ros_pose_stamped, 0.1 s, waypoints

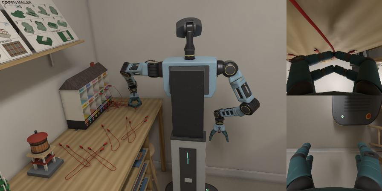R 265 -199 658, 0 0 -100, 0 100 0, 112, tips 19 -66 131, 19 66 131, -19 66 131, -19 -66 131. L 278 473 890, -68 -23 -69, 33 -95 0, 2, tips 19 9 109, 19 -10 109, -19 -6 108, -19 6 108. Base. Camera -1376 -122 1681, 89 28 -36, 27 -96 -8
right_pose: {position: {x: 0.2651, y: -0.1991, z: 0.6582}, orientation: {x: 0.000, y: -1.000, z: 0.001, w: 0.001}}
right_gripper: {position: 0.1117}
right_thumb: {thumb_x: 0.0186, thumb_y: -0.0659, thumb_z: 0.1311}
right_index: {index_x: 0.0186, index_y: 0.0657, index_z: 0.1312}
right_middle: {middle_x: -0.0186, middle_y: 0.0657, middle_z: 0.1312}
right_ring: {ring_x: -0.0186, ring_y: -0.0657, ring_z: 0.1312}
left_pose: {position: {x: 0.2776, y: 0.4733, z: 0.8904}, orientation: {x: 0.907, y: 0.152, z: -0.387, w: 0.065}}
left_gripper: {position: 0.0020}
left_thumb: {thumb_x: 0.0185, thumb_y: 0.0086, thumb_z: 0.1090}
left_index: {index_x: 0.0186, index_y: -0.0095, index_z: 0.1090}
left_middle: {middle_x: -0.0186, middle_y: -0.0063, middle_z: 0.1079}
left_ring: {ring_x: -0.0186, ring_y: 0.0061, ring_z: 0.1078}
base: {forward: 0.0000, left: 0.0000, turn_left: 0.000}

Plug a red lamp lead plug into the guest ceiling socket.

right_pose: {position: {x: 0.2649, y: -0.1992, z: 0.6582}, orientation: {x: 0.000, y: -1.000, z: 0.001, w: 0.001}}
left_pose: {position: {x: 0.2774, y: 0.4732, z: 0.8907}, orientation: {x: 0.908, y: 0.147, z: -0.387, w: 0.063}}
left_gripper: {position: 0.0000}
left_thumb: {thumb_x: 0.0185, thumb_y: 0.0058, thumb_z: 0.1069}
left_index: {index_x: 0.0186, index_y: -0.0037, index_z: 0.1054}
left_middle: {middle_x: -0.0186, middle_y: -0.0041, middle_z: 0.1066}
left_ring: {ring_x: -0.0186, ring_y: 0.0023, ring_z: 0.1052}
